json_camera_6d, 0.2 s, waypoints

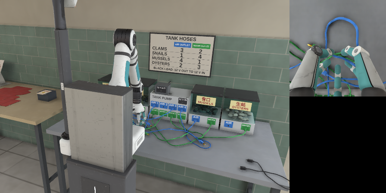R -56 179 1528, -2 94 33, -26 -33 91, 40, tips 0 -28 146, 26 -8 146, 17 23 146, -16 22 146, -27 -9 146. Base. Camera 751, 2 -94 -34
{"arm": {"position": [-0.056, 0.179, 1.528], "rotation": [-0.964, 0.069, -0.256, -0.264, -0.328, 0.907], "gripper": 0.040, "thumb": [0.000, -0.028, 0.146], "index": [0.026, -0.008, 0.146], "middle": [0.017, 0.023, 0.146], "ring": [-0.016, 0.022, 0.146], "little": [-0.027, -0.009, 0.146]}, "base": [0.000, 0.000, 0.000]}

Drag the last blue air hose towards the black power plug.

{"arm": {"position": [-0.056, 0.187, 1.531], "rotation": [-0.964, 0.069, -0.255, -0.264, -0.330, 0.907], "gripper": 0.040, "thumb": [0.000, -0.028, 0.146], "index": [0.025, -0.008, 0.146], "middle": [0.017, 0.023, 0.146], "ring": [-0.016, 0.023, 0.146], "little": [-0.026, -0.009, 0.146]}, "base": [0.000, 0.000, 0.000]}
